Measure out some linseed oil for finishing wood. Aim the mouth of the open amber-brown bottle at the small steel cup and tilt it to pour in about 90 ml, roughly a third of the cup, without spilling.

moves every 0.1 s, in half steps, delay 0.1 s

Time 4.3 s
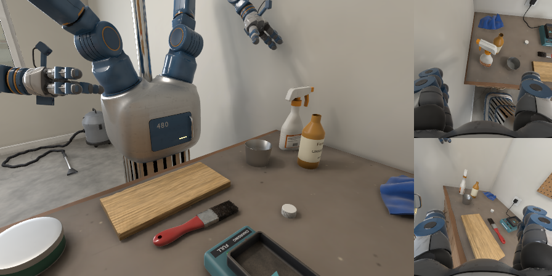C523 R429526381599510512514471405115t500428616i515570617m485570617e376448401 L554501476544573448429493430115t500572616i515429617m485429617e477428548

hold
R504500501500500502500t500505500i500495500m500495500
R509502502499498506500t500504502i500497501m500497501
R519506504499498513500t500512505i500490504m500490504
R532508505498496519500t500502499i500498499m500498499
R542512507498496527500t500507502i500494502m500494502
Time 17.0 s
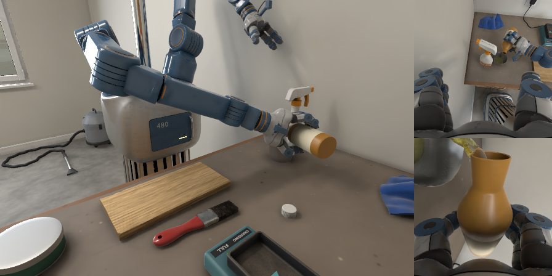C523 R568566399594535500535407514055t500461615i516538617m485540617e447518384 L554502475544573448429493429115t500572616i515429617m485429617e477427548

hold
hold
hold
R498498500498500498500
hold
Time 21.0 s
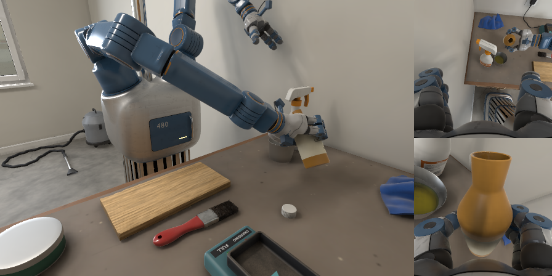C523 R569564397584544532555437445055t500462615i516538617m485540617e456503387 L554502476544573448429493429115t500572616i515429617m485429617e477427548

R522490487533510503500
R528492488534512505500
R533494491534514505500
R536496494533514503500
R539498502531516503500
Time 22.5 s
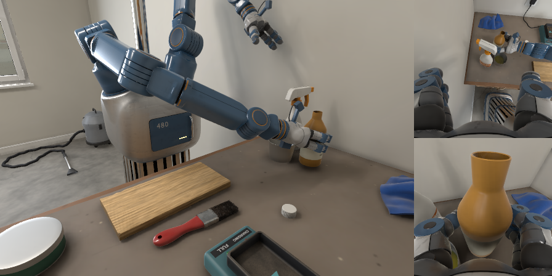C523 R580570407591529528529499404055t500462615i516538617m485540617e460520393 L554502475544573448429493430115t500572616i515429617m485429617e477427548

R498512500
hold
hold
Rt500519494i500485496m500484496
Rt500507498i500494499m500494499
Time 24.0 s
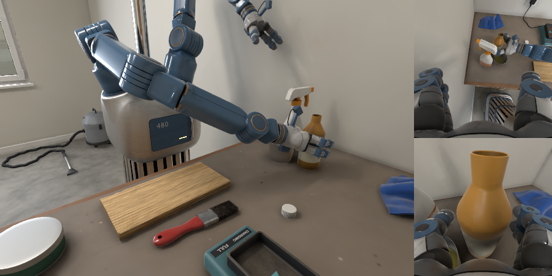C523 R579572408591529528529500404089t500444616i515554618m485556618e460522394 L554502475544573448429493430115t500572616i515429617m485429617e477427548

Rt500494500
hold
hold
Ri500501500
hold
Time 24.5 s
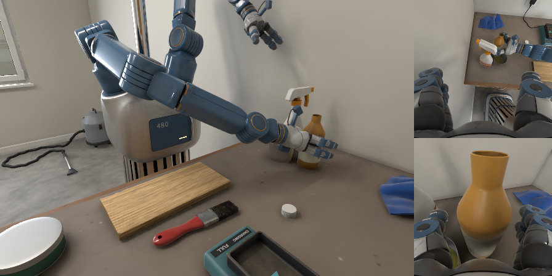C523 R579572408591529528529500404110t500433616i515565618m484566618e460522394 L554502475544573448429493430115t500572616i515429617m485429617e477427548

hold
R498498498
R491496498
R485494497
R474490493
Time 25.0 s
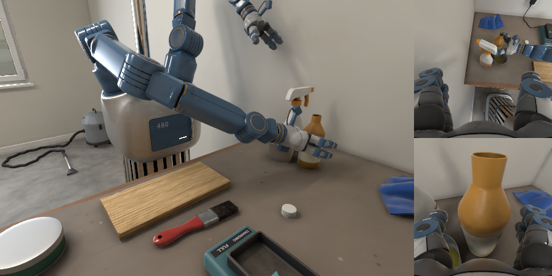C523 R578572407591529528529500404111t500433616i515566618m484566618e459522393 L554502476544573448429493430115t500572616i515429617m485429617e477427548

R463484490
R451474484499500504500
R443464482497500507500
R437456481496500511500
R435448482497498513500
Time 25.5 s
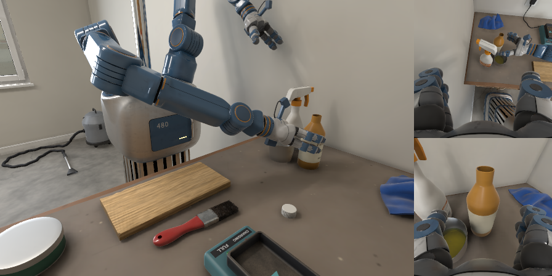C523 R566565403591533527529500404110t500433616i515566618m484566618e448518384 L554502475544573448429493430115t500572616i515429617m485429617e477427548

R437442483496498517500
R443442484496498519500
R454446487496500517500
R465456489497500513500
R476468493498498509500
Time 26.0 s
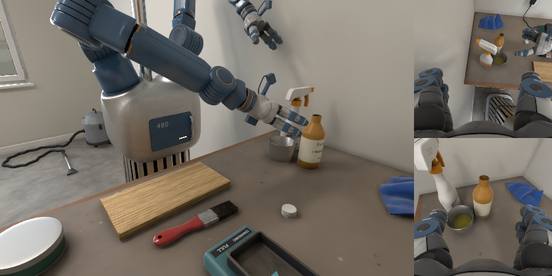C523 R552552399585545526529500404110t500433616i515566618m484566618e438490378 L554502475544573448429493430115t500572616i515429617m485429617e477427548

R487480495499498506500
R494490499499500504500
R498496500
hold
hold
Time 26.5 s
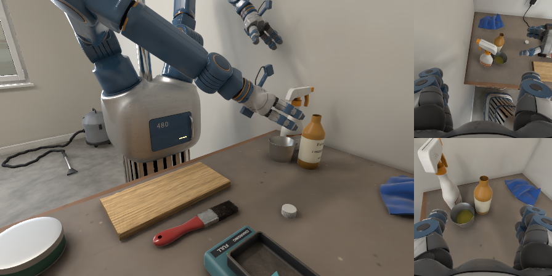C523 R548547398583550526529501404110t500433616i515566618m484566618e437479381 L554502476544573448429493429115t500572616i515429617m485429617e477427548

hold
hold
hold
hold
hold
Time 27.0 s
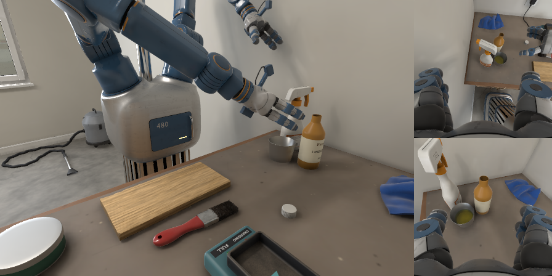C523 R548547398583550526529501404110t500433616i515566618m484566618e437479381 L554502476544573448429493429115t500572616i515429617m485429617e477427548

hold
hold
hold
hold
hold
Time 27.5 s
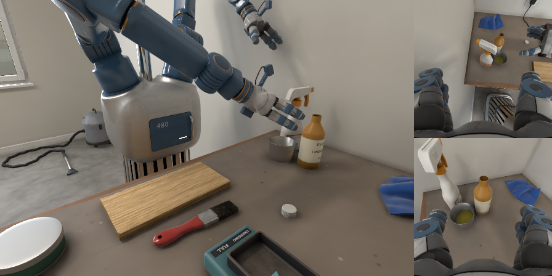C523 R548547398583550526529501404110t500433616i515566618m484566618e437479381 L554502475544573448429493430115t500572616i515429617m485429617e477427548

hold
hold
hold
hold
hold
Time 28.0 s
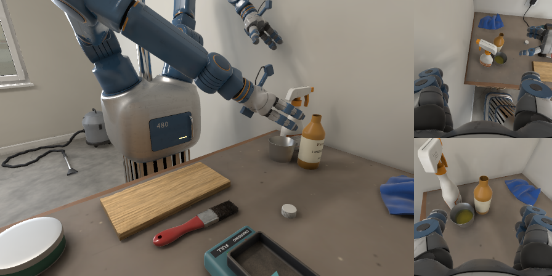C523 R548547398583550526529501404110t500433616i515566618m484566618e437479381 L554502475544573448429493430115t500572616i515429617m485429617e477427548

done
